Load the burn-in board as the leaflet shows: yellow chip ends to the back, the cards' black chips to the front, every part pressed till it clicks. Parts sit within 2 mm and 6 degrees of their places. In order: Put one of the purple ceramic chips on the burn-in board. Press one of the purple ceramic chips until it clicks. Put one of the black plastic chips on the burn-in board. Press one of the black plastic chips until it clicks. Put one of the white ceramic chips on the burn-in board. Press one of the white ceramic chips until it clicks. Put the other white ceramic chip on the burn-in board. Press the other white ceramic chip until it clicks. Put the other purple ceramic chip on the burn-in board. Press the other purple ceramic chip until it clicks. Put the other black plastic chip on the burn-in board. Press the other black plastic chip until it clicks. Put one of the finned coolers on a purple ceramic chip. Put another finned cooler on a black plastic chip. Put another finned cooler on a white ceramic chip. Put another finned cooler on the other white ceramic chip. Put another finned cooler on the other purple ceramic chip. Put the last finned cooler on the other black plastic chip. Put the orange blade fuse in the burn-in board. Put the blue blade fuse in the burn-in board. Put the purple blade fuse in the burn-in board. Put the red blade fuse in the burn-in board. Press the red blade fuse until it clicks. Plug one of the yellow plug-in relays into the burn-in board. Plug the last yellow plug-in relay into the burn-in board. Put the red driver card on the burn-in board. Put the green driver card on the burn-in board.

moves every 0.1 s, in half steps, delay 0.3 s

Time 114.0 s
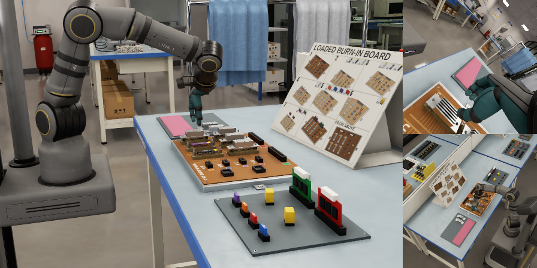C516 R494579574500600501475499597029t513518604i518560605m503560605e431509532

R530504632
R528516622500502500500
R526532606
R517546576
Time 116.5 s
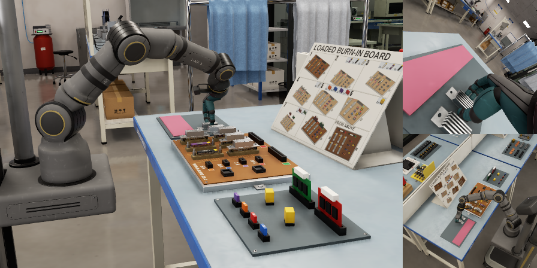C516 R503592614500600500476500597029t513518604i518560605m503560605e454523543

hold
Rt500504500i500496500m500496500
Rt500504500i500496500m500496500
Rt500499500i500501500m500501500
Rt501507498i500497499m501499499
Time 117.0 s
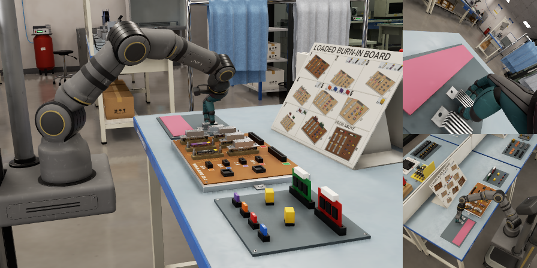C516 R503592614500600500476500597022t513522604i518557605m503557605e454523543

Rt501515495i500492497m501497498
R500496498t502520493i499488496m501494498
R500476496t502518494m500494498
R498452490m500493498
R497430466i500488497
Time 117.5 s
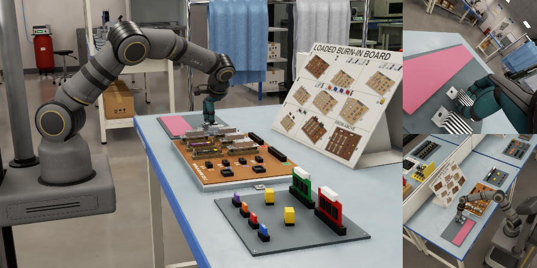C516 R503592614500600500476500597019t513524604i518556605m504556605e454523543

R493422436
R490436404
R486458380
R486482366
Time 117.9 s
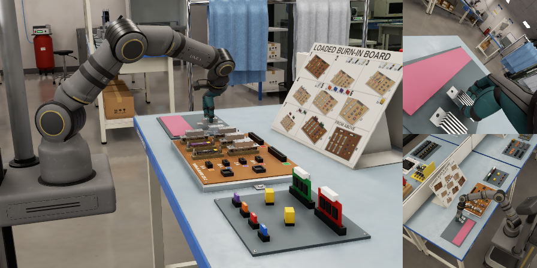C516 R503587613500600500476500597018t513525604i517555605m504555605e452521543

R484494360
R484498358
R484500358
R484500358
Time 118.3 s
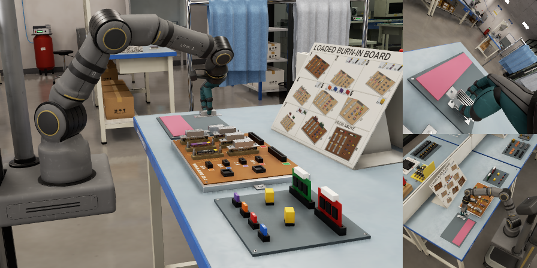C516 R501579597501600501476500597018t513524604i518555605m504555605e443515536

R484502358
R484504362
R486510370
R488518396
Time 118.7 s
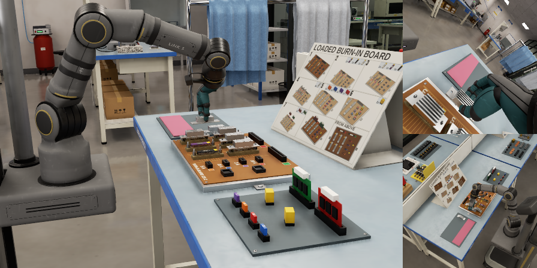C516 R499578575501600501476500597018t513524604i518555605m504555605e435511531

R493522424
R495520456
hold
hold
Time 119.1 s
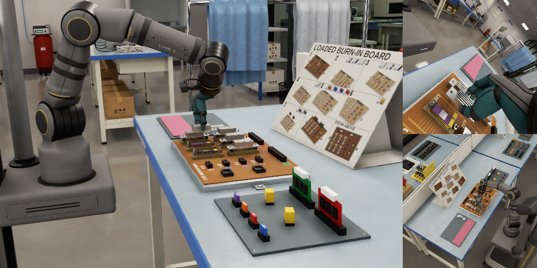C516 R497580554501600501476499597018t513524604i518555605m504555605e431510527

hold
hold
R502502498502500504500
R502506498504500506500
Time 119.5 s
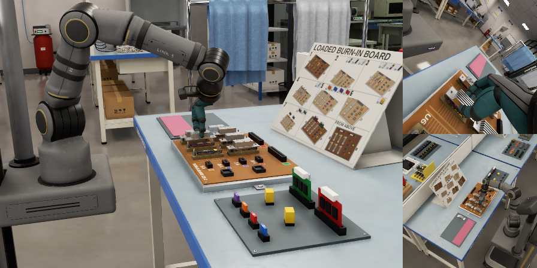C516 R496582549500600500476500597018t513524604i518555605m504555605e431511525

R502510498
R502512498
R502512498
R500512500
R500508500
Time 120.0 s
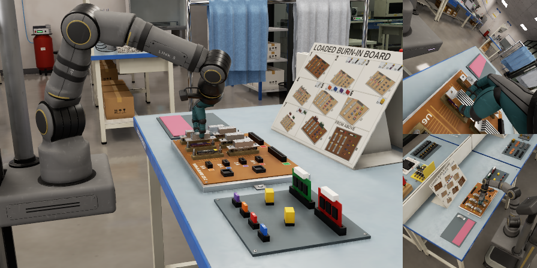C516 R496583548498600502476498597018t513524604i518555605m504555605e433512524

hold
hold
hold
R500506500t503527489i499482493m500491497
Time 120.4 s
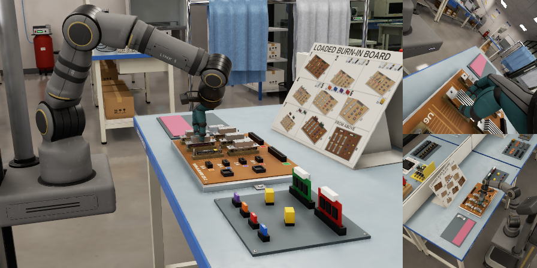C516 R496585548498600502476497597018t513524604i518555605m504555605e433512524

R500514500t504534483i499477489m500488495
R500520500
R502524500t505535482i500476489m501487495
hold
hold
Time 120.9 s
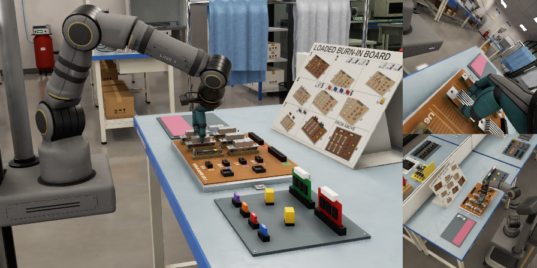C516 R496585548498600502476497597017t513525604i516554604m503555604e433512523

R502520500
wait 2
R502508500
R502500500t503528488i501482493m500491497
R502498500t501510497i501494498m500497499
Rt500499500i500501500m500501500
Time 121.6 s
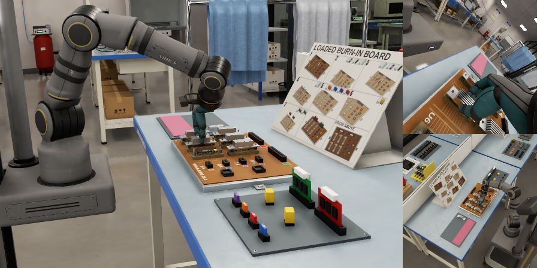C516 R496586548498600502476497597016t513525604i515554604m504555604e434512523

Rt500499500
Rt500499500i499501500m500501500
Rt500498500i499502500m500502500
Rt500497500i499503500m500503500
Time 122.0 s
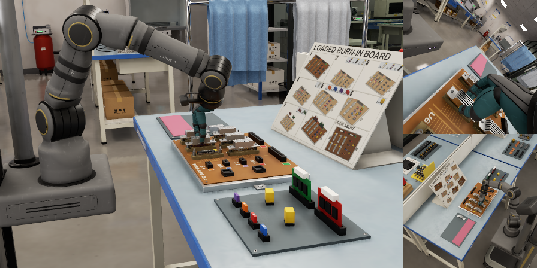C516 R496586548498600502476497597020t513523604i516556605m504556605e434512523

hold
R500496500t500497500i501501500m500501500
R502474504
R504452512i502500500m500501500
R511442548i502501501
